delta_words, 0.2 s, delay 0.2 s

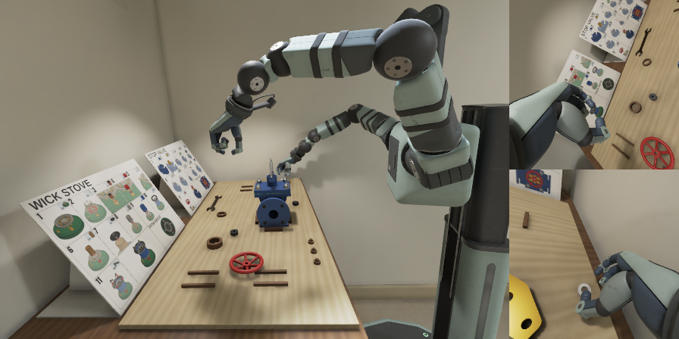R 126 380 1340, -29 92 -25, -67 0 74, 21, tips 14 16 91, 14 62 92, 5 36 62, -8 34 55. L -75 119 640, 1 100 0, 87 -1 -50, 11, tips 14 -22 91, 14 -57 92, 5 -36 62, -8 -34 55. Base. Camera 417, -2 24 97, 100 6 0

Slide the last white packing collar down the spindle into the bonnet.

R right 1 down 17 near 1 close 1t500501500i500500500m500500499r500500500 L right 0 open 1t500501500i500500500m500500500r500500500 B500500500
